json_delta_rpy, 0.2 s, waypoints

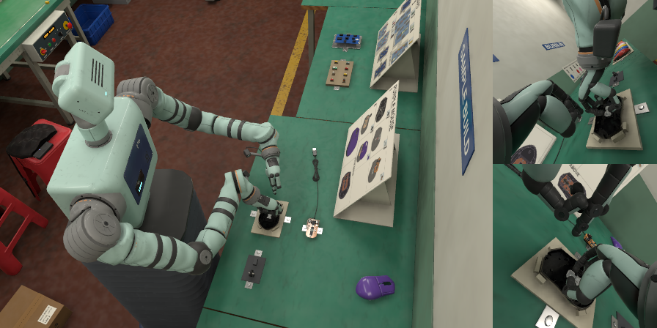R 404 83 13, 0 0 -100, 97 -23 0, 6, tips 15 25 90, 16 50 92, 5 38 54. L 422 136 78, 7 -55 -83, -30 78 -54, 0, tips 18 -38 67, 14 -40 105, 5 -36 62. Base. Camera 529 -684 1238, -14 62 -77, 99 7 -13

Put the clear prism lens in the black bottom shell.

{"right": {"position": {"x": -0.5, "y": -0.6, "z": -1.5}, "grip": 0.00, "thumb": {"thumb_x": 0.5, "thumb_y": 4.6, "thumb_z": -1.9}, "index": {"index_x": 0.6, "index_y": -4.1, "index_z": -1.9}, "middle": {"middle_x": 0.0, "middle_y": 0.0, "middle_z": -0.1}}, "left": {"position": {"x": 0.6, "y": -0.2, "z": -0.4}, "thumb": {"thumb_x": 0.8, "thumb_y": 0.7, "thumb_z": -0.1}, "index": {"index_x": -0.5, "index_y": -0.6, "index_z": 0.4}, "middle": {"middle_x": -0.1, "middle_y": 0.5, "middle_z": 0.4}}}
